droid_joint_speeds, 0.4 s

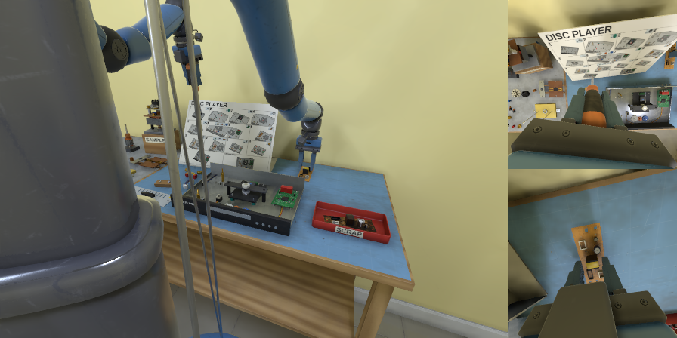R joints 44 31 46 0 -77 -8, 453 -579 37, 0 0 -100, -59 -81 0, 36. L joints -35 50 69 0 -105 166, 612 -160 359, 20 -14 -97, -75 -66 -6, 29. Torso joints 793. Base. Camera -338 -132 436, 87 -24 -43, -26 -96 1

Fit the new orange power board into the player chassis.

[0.00, 0.06, -0.20, 0.00, 0.14, 0.00, 0.62, 0.00, 0.00, 0.01, 0.00, 0.00, 0.00, 1.00, 0.000, 0.000, 0.000, 0.000]
